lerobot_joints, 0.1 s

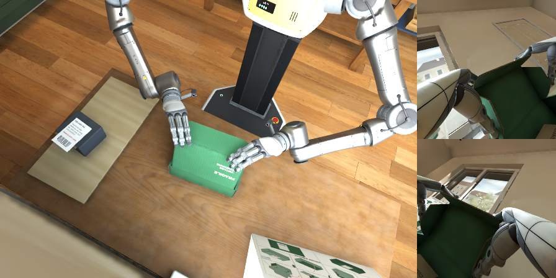R joints 69 52 -113 94 -75 -59 160, 651 -78 173, 68 53 -50, 39 31 86, 103, tips 9 -6 134, 27 117 133, 7 110 135, -11 106 132. L joints 32 53 -64 100 -82 -35 138, 637 110 174, 75 -43 -50, -43 25 -86, 103, tips 9 5 134, 26 -116 133, 7 -112 136, -11 -107 132. Torso joints 754. Base. Camera 1013 119 989, -44 -14 -88, -45 89 9
{"right_j1.pos": 69.0, "right_j2.pos": 52.5, "right_j3.pos": -112.5, "right_j4.pos": 94.4, "right_j5.pos": -74.6, "right_j6.pos": -58.8, "right_j7.pos": 160.1, "right_grip.pos": 100, "right_thumb_x.pos": 9.3, "right_thumb_y.pos": -5.6, "right_thumb_z.pos": 134.3, "right_index_x.pos": 26.7, "right_index_y.pos": 117.4, "right_index_z.pos": 133.0, "right_middle_x.pos": 6.6, "right_middle_y.pos": 110.5, "right_middle_z.pos": 135.3, "right_ring_x.pos": -11.1, "right_ring_y.pos": 105.5, "right_ring_z.pos": 131.5, "left_j1.pos": 32.4, "left_j2.pos": 52.9, "left_j3.pos": -64.3, "left_j4.pos": 100.0, "left_j5.pos": -81.6, "left_j6.pos": -34.8, "left_j7.pos": 138.5, "left_grip.pos": 99, "left_thumb_x.pos": 9.4, "left_thumb_y.pos": 5.1, "left_thumb_z.pos": 134.3, "left_index_x.pos": 26.3, "left_index_y.pos": -116.3, "left_index_z.pos": 133.5, "left_middle_x.pos": 6.5, "left_middle_y.pos": -111.6, "left_middle_z.pos": 135.5, "left_ring_x.pos": -11.3, "left_ring_y.pos": -107.5, "left_ring_z.pos": 131.7, "t1.pos": 754.1, "forward.pos": 0.0, "left.pos": 0.0, "turn_left.pos": 0.0}

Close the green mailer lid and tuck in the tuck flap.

{"right_j1.pos": 66.5, "right_j2.pos": 52.2, "right_j3.pos": -112.1, "right_j4.pos": 94.2, "right_j5.pos": -76.6, "right_j6.pos": -62.3, "right_j7.pos": 159.6, "right_grip.pos": 85, "right_thumb_x.pos": 8.7, "right_thumb_y.pos": -4.7, "right_thumb_z.pos": 134.6, "right_index_x.pos": 24.6, "right_index_y.pos": 108.0, "right_index_z.pos": 136.2, "right_middle_x.pos": 6.7, "right_middle_y.pos": 110.3, "right_middle_z.pos": 135.3, "right_ring_x.pos": -11.1, "right_ring_y.pos": 105.4, "right_ring_z.pos": 131.5, "left_j1.pos": 30.9, "left_j2.pos": 52.8, "left_j3.pos": -64.5, "left_j4.pos": 99.3, "left_j5.pos": -87.3, "left_j6.pos": -37.5, "left_j7.pos": 143.1, "left_grip.pos": 95, "left_thumb_x.pos": 9.3, "left_thumb_y.pos": 4.0, "left_thumb_z.pos": 135.2, "left_index_x.pos": 24.5, "left_index_y.pos": -109.7, "left_index_z.pos": 136.0, "left_middle_x.pos": 6.5, "left_middle_y.pos": -111.4, "left_middle_z.pos": 135.6, "left_ring_x.pos": -11.3, "left_ring_y.pos": -107.3, "left_ring_z.pos": 131.7, "t1.pos": 753.7, "forward.pos": 0.0, "left.pos": -0.1, "turn_left.pos": 0.0}
